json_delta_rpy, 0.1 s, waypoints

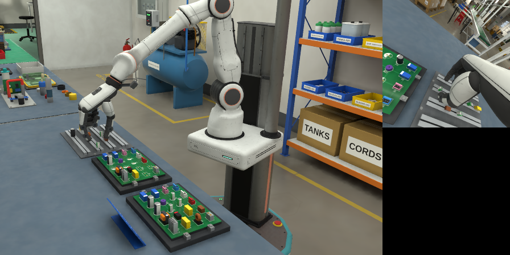R 536 -250 65, 0 1 -100, 93 -36 -1, 26, tips 22 33 176, 22 100 178, 9 62 105, -14 57 94, -30 55 85. Base. Camera 1356 882 605, -72 -60 -35, -64 76 3

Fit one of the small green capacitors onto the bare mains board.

{"arm": {"position": {"x": 0.2, "y": -0.5, "z": -15.3}, "rotation": {"roll": 0.0, "pitch": 0.0, "yaw": -0.5}, "grip": 0.15, "thumb": {"thumb_x": 0.0, "thumb_y": 4.0, "thumb_z": 0.0}, "index": {"index_x": 0.0, "index_y": -4.0, "index_z": 0.0}, "middle": {"middle_x": 0.0, "middle_y": 0.2, "middle_z": -0.7}, "ring": {"ring_x": -0.1, "ring_y": 0.1, "ring_z": -0.2}, "little": {"little_x": 0.4, "little_y": 0.0, "little_z": 0.0}}, "base": {"forward": 0.2, "left": -0.2, "turn_left": 0.0}}
